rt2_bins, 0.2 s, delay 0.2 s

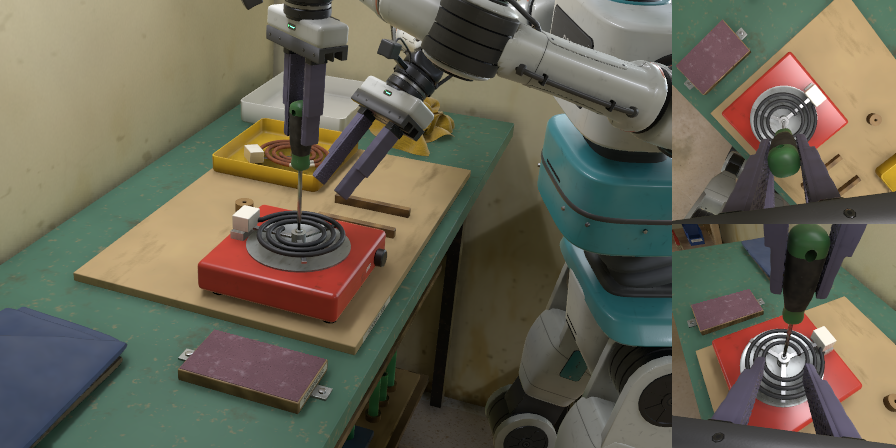R 468 12 165, 60 37 -71, 53 -85 0, 50. L 518 42 256, 3 1 -100, 57 -82 1, 33. Base. Camera 510 1202 714, -4 -89 -46, -100 2 4

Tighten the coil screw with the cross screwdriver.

0 133 118 137 143 134 110 156 128 128 137 127 127 147 255 128 128 128
